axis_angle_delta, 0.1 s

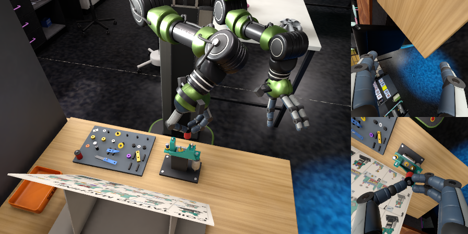R 541 119 1053, 5 -4 -100, -59 81 -6, 8, tips 0 -13 129, 12 13 131, -12 12 130. L 413 405 1008, 61 33 -72, -63 -34 -69, 126, tips 0 75 145, 12 -74 147, -12 -74 147. Base. Camera 952 165 1533, -68 -13 -72, -20 98 1

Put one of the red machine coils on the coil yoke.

right position: 0.3 0.8 -2.2; rotation: 0.85 -0.28 -0.45 0.2; gripper: 0.0; thumb: 0.0 0.5 -0.3; index: 0.0 -0.5 -0.2; middle: 0.0 -0.4 -0.2
left position: 0.0 0.0 0.0; rotation: 0.87 -0.25 -0.43 0.1; index: 0.0 0.0 0.0; middle: 0.0 0.0 0.0
base: 0.0 0.0 0.0
